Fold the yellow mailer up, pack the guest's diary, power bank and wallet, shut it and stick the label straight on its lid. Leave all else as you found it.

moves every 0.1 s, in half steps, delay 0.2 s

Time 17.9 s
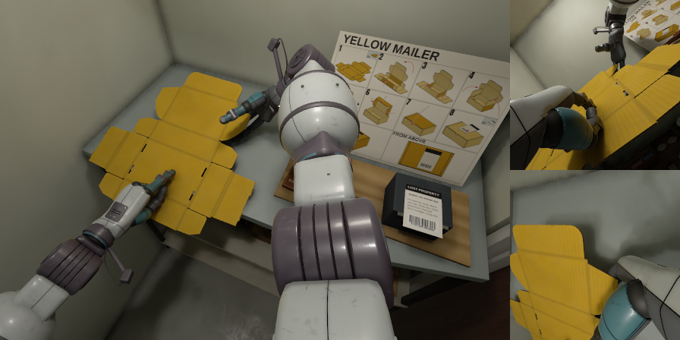C554 R480626379414530458506586550119t521486652i530628654m506630655e519573274 L429655339512579560466560428000t545406618i540363649m507450580e346633195

R501500502 L496504499471500513500t500501501i500509503
L497510499482500510500t500499500i500510503
Lt500498498
L498514501t500497498
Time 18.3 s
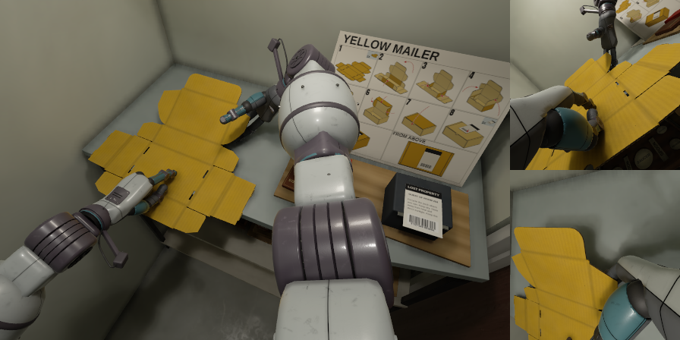C554 R480626379414530458506587550119t521486652i530630653m506630655e519573274 L429653338505591542461540417000t545407620i541362649m507450580e338626209

R499498503500500500500 Lt500498498i499512504
Ri501499500 Li499513504
hold
R499494498506500498500 Li499513504
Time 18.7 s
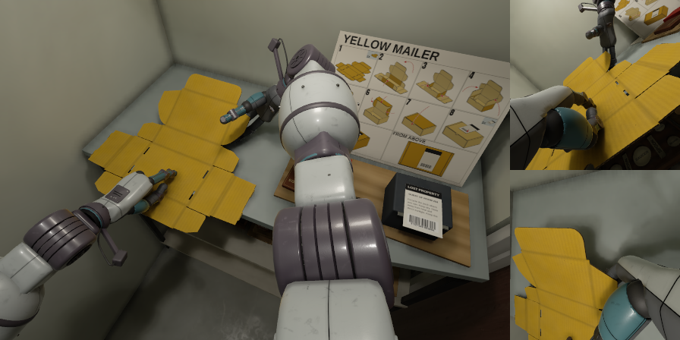C554 R480626379414530458506587550119t521486652i530631653m506630655e519573274 L429653338504591541461539417000t545405618i541362649m507450580e338626210

R495482489514500498500i500499501 Li499513505
R492472480522498495500i500498501 Li499513505
R490464474525500494500 Li499514505
R485458465529500493500
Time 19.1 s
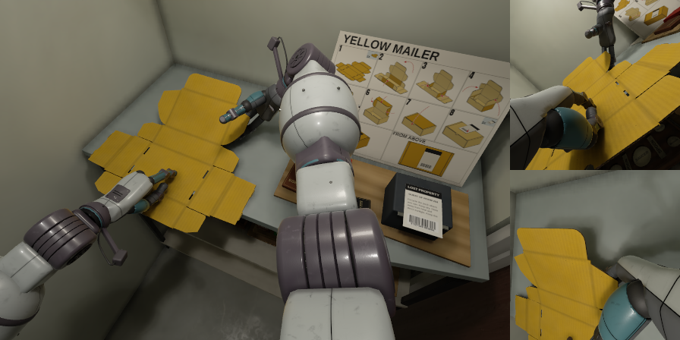C554 R480624378414532460507585553119t521486652i530631653m506630655e521579271 L429653338504591541461539417000t545405618i540362649m507450580e337626210

R479460454534502494500e545582423
R473462446536502493500e546578419 Li499515504
R467466441537502493500
R460472439537500493500
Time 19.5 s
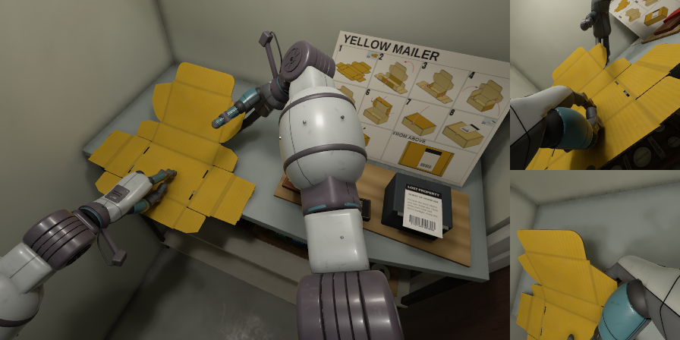C554 R477617372417545468512572569119t521486652i530630654m506630655e528596257 L429652338504591541461539417000t545405618i540362649m507450580e337626210

R455478436537500491500i499499500
R451484438537502491500 Li499515505
R449496436537502491500
R449506436534502489500 Lt500500499
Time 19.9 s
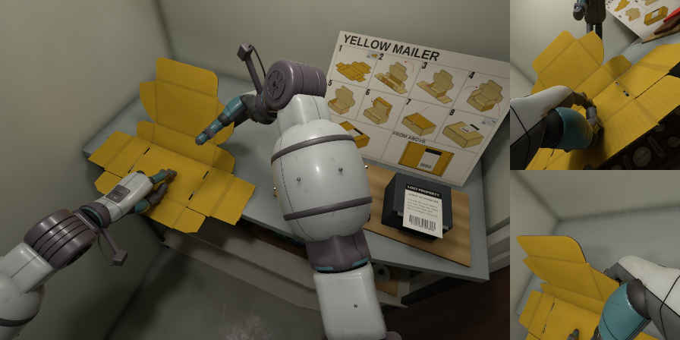C554 R470612360420557482517550585119t521486652i530630653m506630655e534610241 L429653338504591541461539417000t545405618i540364649m507450580e337626210

R449512438534502489500i501498500
R449520438534502489500i501497501
R452528440536502487500i501496501m500498500
R456534440536504487500i500495502 Li499513504
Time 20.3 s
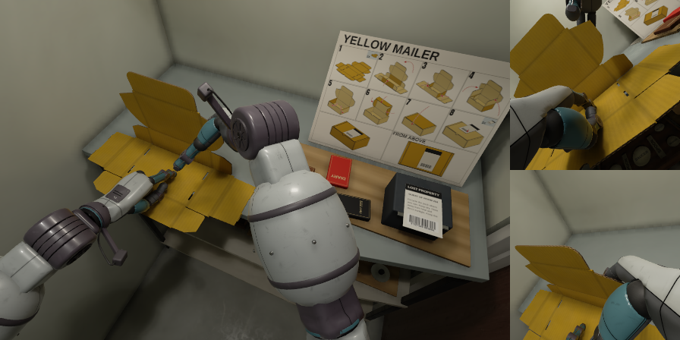C554 R461612348425566500523526594119t521486652i529629653m506632654e534621225 L429653338504591540461539417000t544404617i540365650m507450580e337625211

R459542444534504487500i500494502
R464550444534504487500i500494501m500498500 Lt500500501
R466556446532504488500i500494501
R470562444524504490500
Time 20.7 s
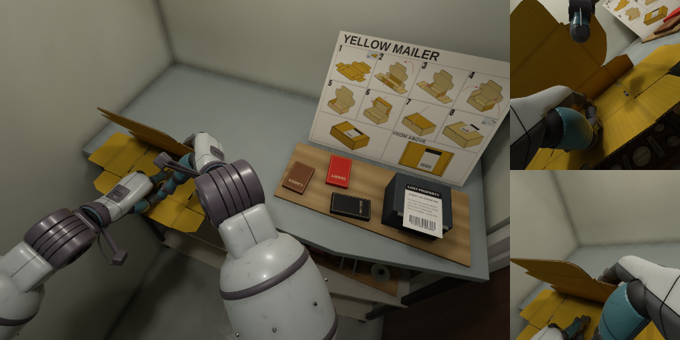C554 R453619337432570519526499596119t521486652i530625655m506631654e532630207 L429653338504591540461539417000t544404616i540365650m507450580e337626211

R474558451515502493500i500497501m500498501
R485538471i499497501 Lt499501501i499513504
R493518492502500499500i500501500
Ri499501500m499494501 Li499512504
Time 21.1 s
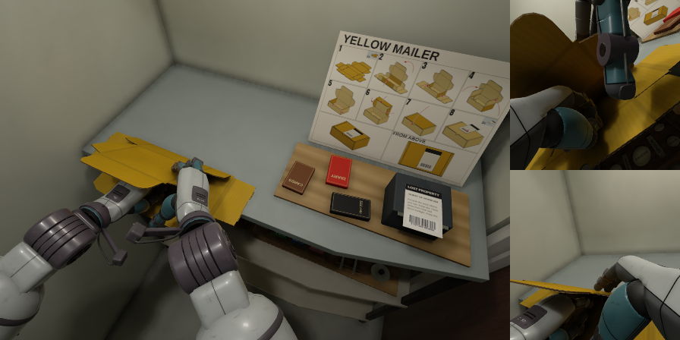C554 R447629326437570534528480594119t521486652i530620656m506632654e526637188 L429653338504591540461539417000t544404617i540364650m507450580e337626211

Ri499500500m499493501
Rm499492501 Lt500501501i500511503m500499500
Ri500497501m499491502
Ri500496501m499490502
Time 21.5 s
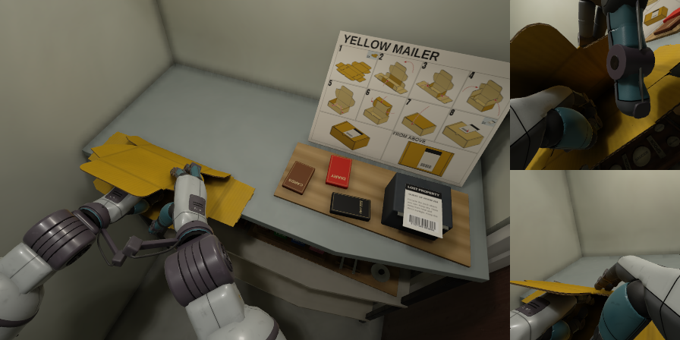C554 R447630325438570536528477593119t521486652i530622656m506633654e526638185 L429653338504591541461539417000t544404617i540365650m507450580e337626210

Ri500497501
Ri500499500m499490502 Lm501500500
Rm499489502 Lt501501501i499510503
hold
Ri499498500m499488501
Ri499497501
Ri499497501m499488502 Lm499501500
Ri500497501m499488502
Ri500500499m499488502 Lt501502501i499510503
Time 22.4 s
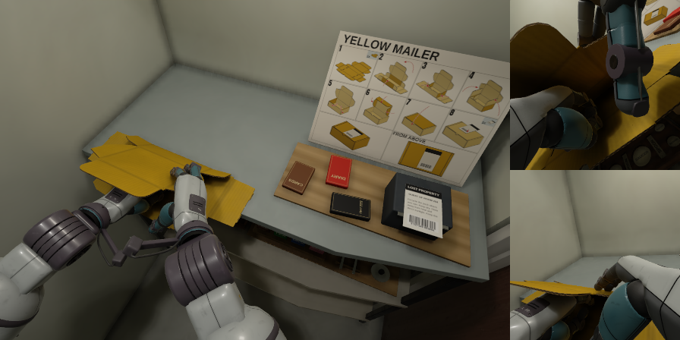C554 R447630325438570536528477593119t521486652i529621656m506632654e526638185 L429653338504591541461539417000t544404617i540365650m508450580e337626210

Ri500501499m499487502
Ri499500500
Ri500501500 Li499509503
Ri500505499m499486502 Lt501502502
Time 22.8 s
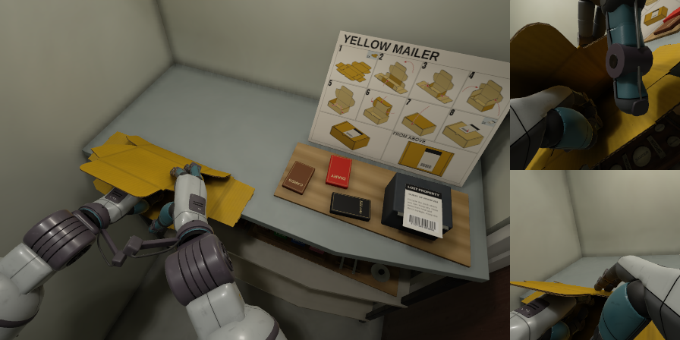C554 R447630325438570536528477593119t521486652i529621655m506632654e526638185 L429653338504591541461539417000t544404616i540365650m507450580e337626210

Ri501507498
Ri501507499 Lt500502503
hold
Rm499486502
Lm501499500
